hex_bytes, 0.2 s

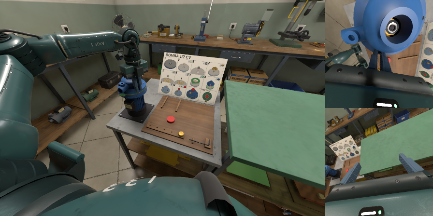R 535 13 -84, 26 50 82, 92 14 -38, 110. L -119 286 459, 1 100 -1, 72 0 69, 9. Base. Head 20 42. Camera 496, 0 68 74, 100 0 0

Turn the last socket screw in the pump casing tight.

8008008008008008000008067D880080C80FDC7FFF800800800800800
